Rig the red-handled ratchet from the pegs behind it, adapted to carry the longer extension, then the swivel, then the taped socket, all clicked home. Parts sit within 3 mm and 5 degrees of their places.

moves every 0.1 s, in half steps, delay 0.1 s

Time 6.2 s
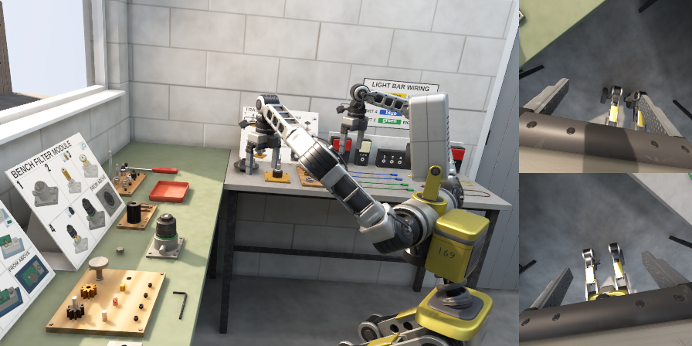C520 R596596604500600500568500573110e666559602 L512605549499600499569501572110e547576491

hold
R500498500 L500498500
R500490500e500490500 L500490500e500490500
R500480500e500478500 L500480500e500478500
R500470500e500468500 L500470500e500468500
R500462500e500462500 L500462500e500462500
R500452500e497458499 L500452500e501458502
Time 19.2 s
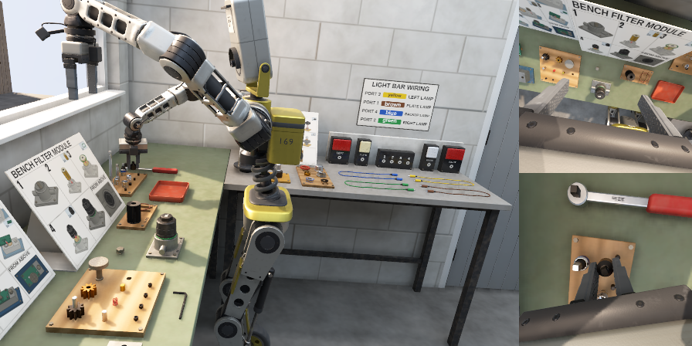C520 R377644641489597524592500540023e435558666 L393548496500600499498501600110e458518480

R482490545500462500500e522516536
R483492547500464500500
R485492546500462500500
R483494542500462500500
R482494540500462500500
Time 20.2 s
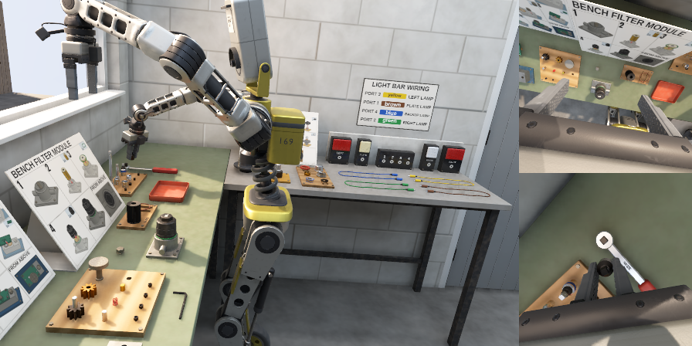C520 R368640662477597511544500590023e445562679 L393548496500600499498501600110e458518480

R464510522500480500500
R463512516500488500500
R467512510
R480506504
hold
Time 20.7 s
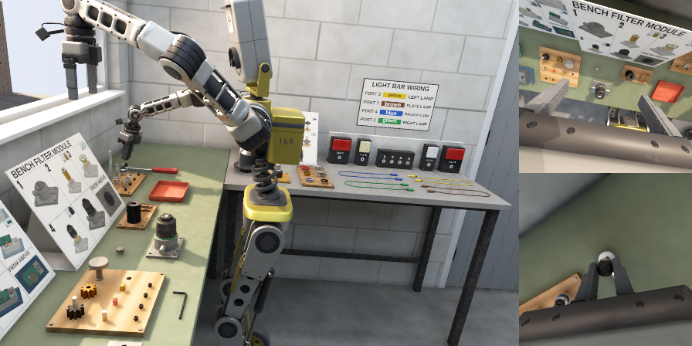C520 R359643667476597507528500596023e440567673 L393548496500600499498501600110e458518480

hold
hold
hold
hold
R500502500
R503504501
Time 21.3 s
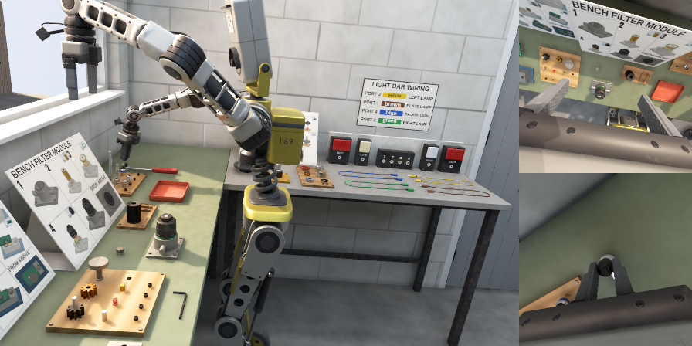C520 R359643667476597507529500596023e440567674 L393548496500600499498501600110e458518480

R503506501
R504506500
R504508500
R504508500
R502508499
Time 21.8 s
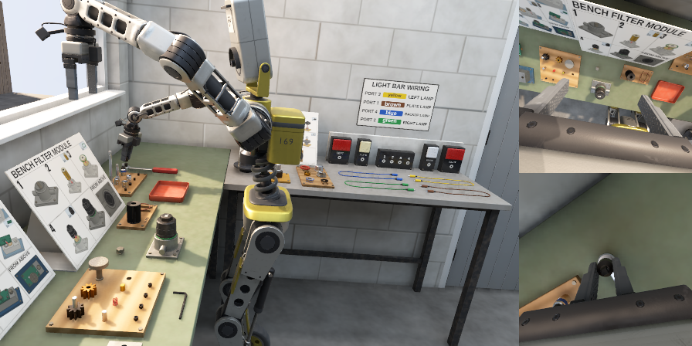C520 R360645668476597507529500596023e441568674 L393548496500600499498501600110e458518480

R502510499
R500510500
R500512500
R500512500
R500512500
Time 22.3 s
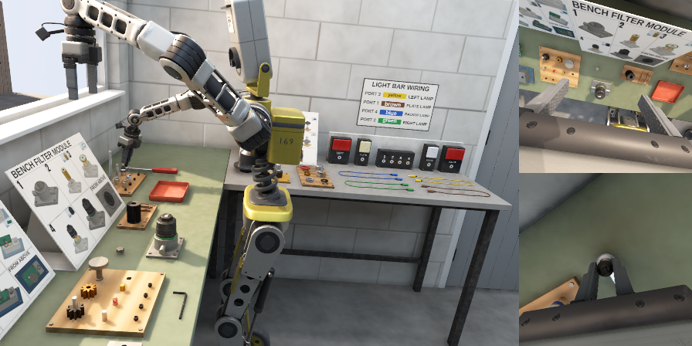C520 R360647667476597507529500596023e440569674 L393548496500600499498501600110e458518480

R498514501
R498514501
R498516501
R498516501
R498520501
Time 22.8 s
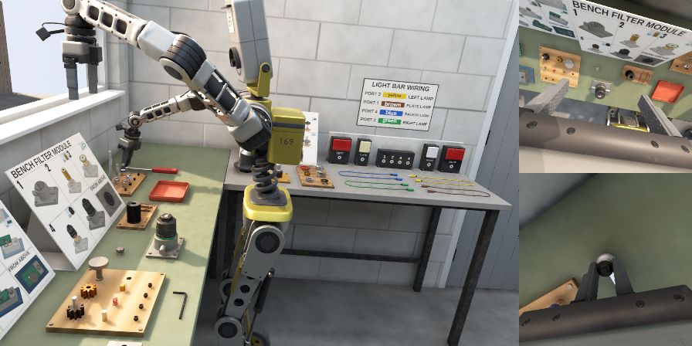C520 R360649667476597507529500596023e440570673 L393548496500600499498501600110e458518480

R498524501
R498526501500500500500
R498526501
R498502501
hold
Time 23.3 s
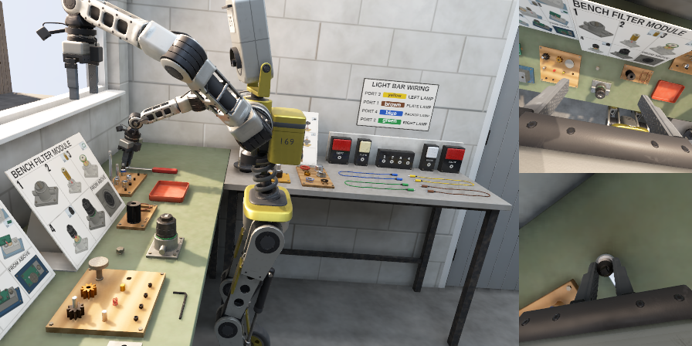C520 R360651667475597508529500596023e440571673 L393548496500600499498501600110e458518479

R500502500
hold
hold
hold
R502494499500500500500
R503488501501500502500
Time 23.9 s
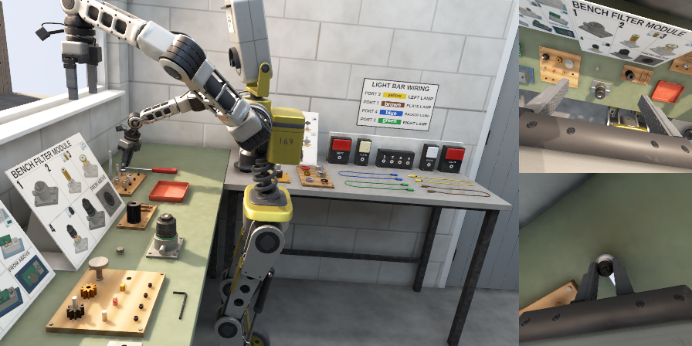C520 R360651667475597507529500596023e440571673 L393548496500600499498501600110e458518480

hold
R500492500
hold
hold
R501502497
R501508497499500498500
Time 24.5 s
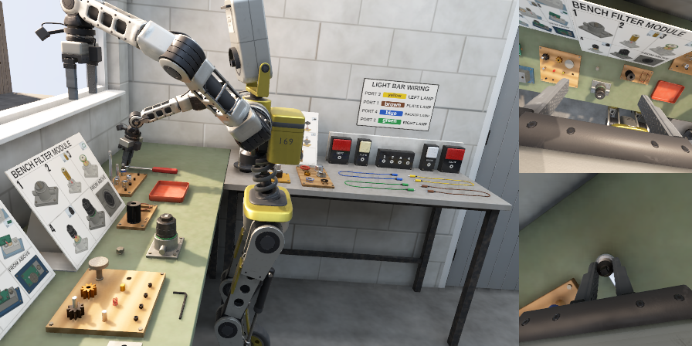C520 R360649668474596508529500596023e441570674 L393548496500600499498501600110e458518480

hold
R500502500499500498516
hold
hold
hold
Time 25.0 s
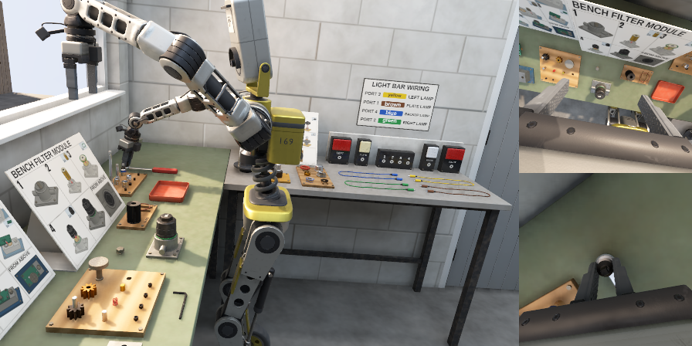C520 R360651667475597507529500596023e440571673 L393548496500600499498501600110e458518480

hold
hold
R500498500
R500482500
R501462497
R502440488
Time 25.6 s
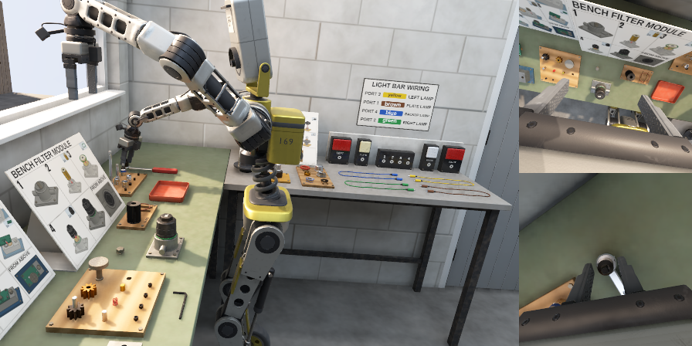C520 R360648667475597507529500596039e440570674 L393548496500600499498501600110e458518480

R503424472
R504422448
R506430428500498500497
R509442414500498500497
R510452406
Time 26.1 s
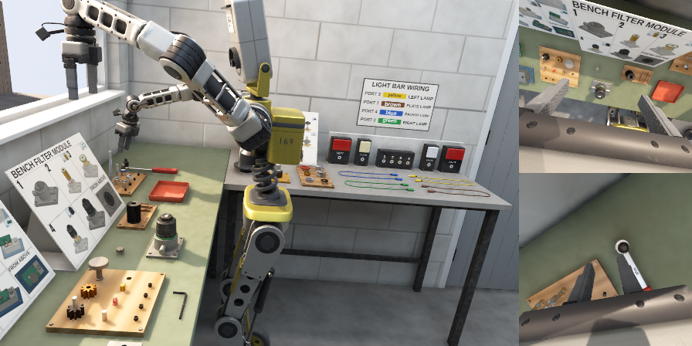C520 R362629655475597507528500596036e442560675 L393548496500600499498501600110e458518480

R510460402500498500500e482466469
R510462402
R509462400499498498500
R509462400499498498497
R509462400500498500500
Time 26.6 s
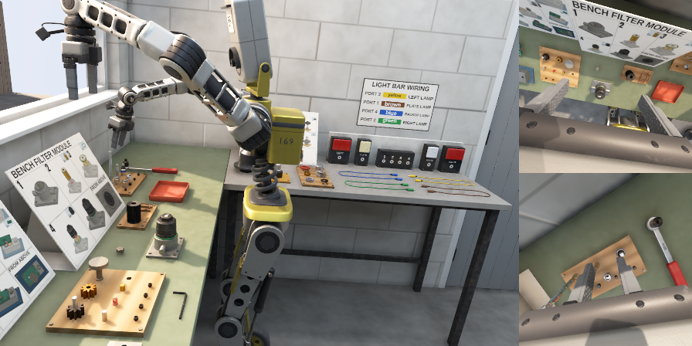C520 R365617626475597507526500596033e436551664 L393548496500600499498501600110e458518480

R512466401500498500500
R510472406500498500500
R508482418500498500500
R506500443
R504512468
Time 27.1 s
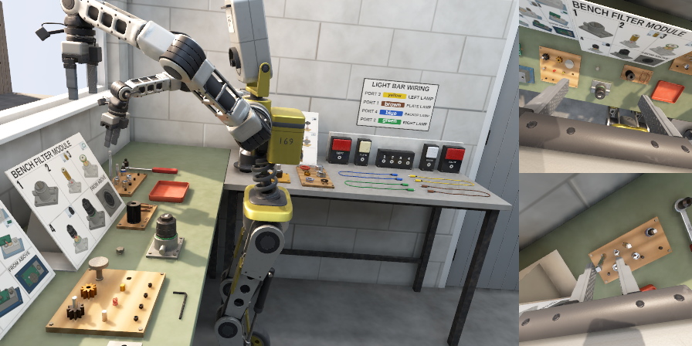C520 R367611604475597506525500597033e431548653 L393548496500600499498501600110e458518480

R501512487
hold
hold
hold
R498518501
R499538503
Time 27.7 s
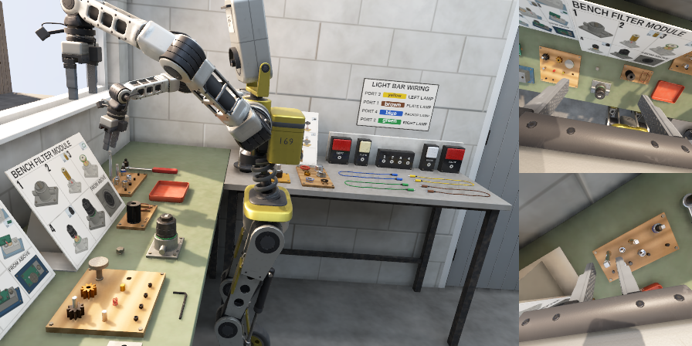C520 R367613601475597506525500597033e430549650 L393548496500600499498501600110e458518480

R499560503
R499570503e494526496
R500566500
R500550500
R500534500
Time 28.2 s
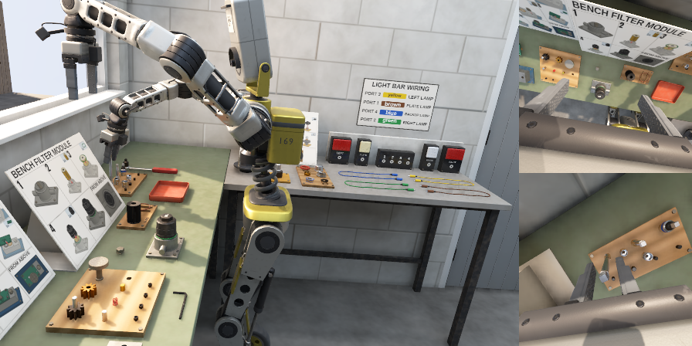C520 R367627602475597506525500597033e428555649 L393548496500600499498501600110e458518480

R500520500
hold
hold
hold
R500500500500500500467
